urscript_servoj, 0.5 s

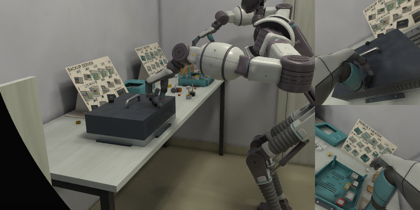R joints 61 105 -23 127 82 -56 38, 582 -464 1014, 0 0 -100, 100 0 0, 119, tips 21 -28 143, 30 144 145, 6 145 145. L joints 143 111 -105 126 65 -62 34, 520 599 918, 5 1 -100, -97 -25 -5, 1, tips 2 -44 153, 41 -75 154, 9 -55 88. Torso joints 338. Base. Camera -35 1877 1325, 38 -88 -29, -92 -39 -4
servoj([1.0666, 1.8303, -0.3989, 2.2204, 1.4314, -0.9697, 0.6611]) # right
rq_move(0) # right
set_thumb([0.021, -0.028, 0.143]) # right
set_index([0.030, 0.144, 0.145]) # right
set_middle([0.006, 0.145, 0.145]) # right
servoj([2.4879, 1.9416, -1.8326, 2.1981, 1.1338, -1.0815, 0.5973]) # left
rq_move(253) # left
set_thumb([0.002, -0.044, 0.153]) # left
set_index([0.041, -0.075, 0.154]) # left
set_middle([0.009, -0.055, 0.088]) # left
set_torso([0.338])
set_base([0.000, 0.000, 0.0000])

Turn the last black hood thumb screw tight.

servoj([1.0661, 1.8297, -0.3981, 2.2206, 1.4310, -0.9705, 0.6615]) # right
set_thumb([0.022, -0.028, 0.143]) # right
set_middle([0.006, 0.144, 0.146]) # right
servoj([2.4878, 1.9418, -1.8329, 2.1979, 1.1338, -1.0806, 0.5971]) # left
rq_move(233) # left
set_thumb([0.022, -0.039, 0.152]) # left
set_index([0.024, -0.080, 0.154]) # left
set_middle([0.009, -0.055, 0.087]) # left
